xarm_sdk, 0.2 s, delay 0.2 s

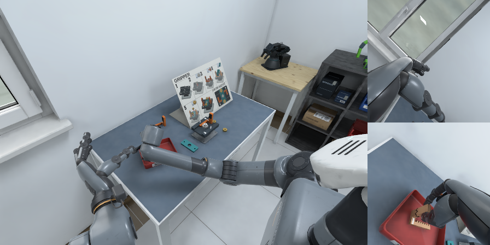R 692 -198 873, 0 -18 -98, 88 -47 8, 5, tips 18 31 124, 25 61 125, 6 45 63, -14 43 56. L 556 68 1204, 39 -92 -1, -91 -39 -14, 96, tips 17 13 122, 29 -106 123, 6 -107 125, -18 -107 121. Camera 198 255 1582, 42 -63 -65, -84 -55 0
right.set_servo_cartesian([692.3, -197.8, 873.5, 175.1, 9.1, 61.3])
right.set_gripper_position(48)
right.move_thumb(17.5, 31.3, 123.6)
right.move_index(24.8, 61.4, 124.8)
right.move_middle(5.6, 45.2, 62.9)
right.move_ring(-13.5, 42.7, 56.4)
left.set_servo_cartesian([556.0, 68.5, 1203.9, -94.0, -81.7, -152.7])
left.set_gripper_position(850)
left.move_thumb(16.8, 12.6, 122.0)
left.move_index(29.1, -106.0, 123.5)
left.move_middle(5.6, -106.9, 124.6)
left.move_ring(-18.0, -107.0, 121.0)

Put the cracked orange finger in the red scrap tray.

right.set_servo_cartesian([691.5, -197.7, 863.4, 175.1, 9.1, 61.3])
right.set_gripper_position(0)
right.move_thumb(21.1, 46.6, 119.3)
right.move_index(23.8, 46.9, 119.0)
right.move_middle(5.6, 45.3, 62.9)
right.move_ring(-13.4, 42.4, 56.8)
left.set_servo_cartesian([555.9, 68.4, 1203.9, -94.1, -81.6, -152.7])
